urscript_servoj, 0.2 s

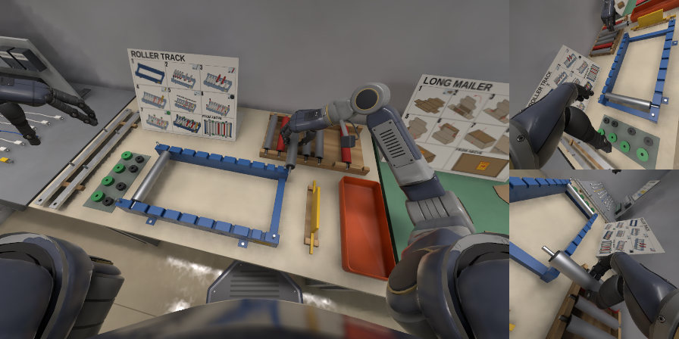R joints 47 60 -61 94 83 -80 -46, 504 -130 125, 18 7 -98, 21 97 11, 25, tips 15 28 124, 23 67 125, 6 67 125, -10 42 56, -22 42 51. L joints 80 86 -52 72 108 -106 -54, 414 449 264, 0 0 -100, -58 82 0, 96, tips 15 12 123, 21 -106 124, 4 -106 125, -13 -107 122, -28 -104 102. Torso joints 511. Base. Head 0 56. Camera 104 1 560, 56 0 -83, 0 -100 0
servoj([0.8255, 1.0469, -1.0650, 1.6455, 1.4485, -1.3969, -0.7944]) # right
rq_move(189) # right
set_thumb([0.015, 0.028, 0.124]) # right
set_index([0.023, 0.067, 0.125]) # right
set_middle([0.006, 0.067, 0.125]) # right
set_ring([-0.010, 0.042, 0.056]) # right
set_little([-0.022, 0.042, 0.051]) # right
servoj([1.3983, 1.5035, -0.9126, 1.2642, 1.8898, -1.8438, -0.9338]) # left
rq_move(0) # left
set_thumb([0.015, 0.012, 0.123]) # left
set_index([0.021, -0.106, 0.124]) # left
set_middle([0.004, -0.106, 0.125]) # left
set_ring([-0.013, -0.107, 0.122]) # left
set_little([-0.028, -0.104, 0.102]) # left
set_torso([0.511])
set_base([0.000, 0.000, 0.0000])
set_head([0.0007, 0.9784])

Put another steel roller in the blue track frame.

servoj([0.7609, 1.0321, -1.1021, 1.7460, 1.3738, -1.3541, -0.6407]) # right
rq_move(229) # right
set_thumb([0.020, 0.067, 0.105]) # right
set_index([0.021, 0.047, 0.118]) # right
set_middle([0.005, 0.048, 0.116]) # right
set_ring([-0.011, 0.042, 0.057]) # right
set_little([-0.022, 0.042, 0.050]) # right
servoj([1.3981, 1.5048, -0.9121, 1.2632, 1.8905, -1.8444, -0.9335]) # left
set_torso([0.510])
set_head([0.0021, 0.9781])
